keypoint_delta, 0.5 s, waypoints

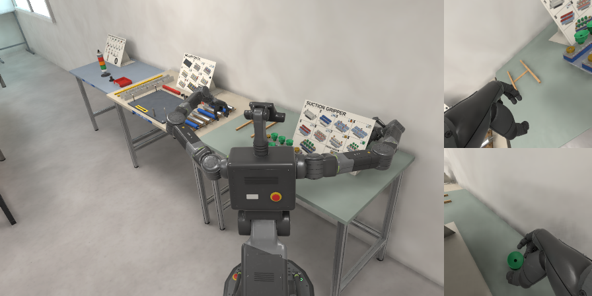R 703 1167 1699, -53 83 17, 31 0 95, 36, tips 15 12 124, 15 82 125, 6 44 74, -10 40 66, -21 39 60. L -109 1025 1875, 1 100 0, -79 1 -61, 47, tips 15 -16 124, 24 -77 125, 6 -77 125, -10 -41 66, -22 -40 59. Base. Camera 2066, -6 55 83, 99 11 0

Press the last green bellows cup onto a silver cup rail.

R499521500499500497502500505t500500500i500500500m500500500r500500499l501500500 L499500500498500497505500503t501500500i500500500m500500500r500500500l500500500 B500500500
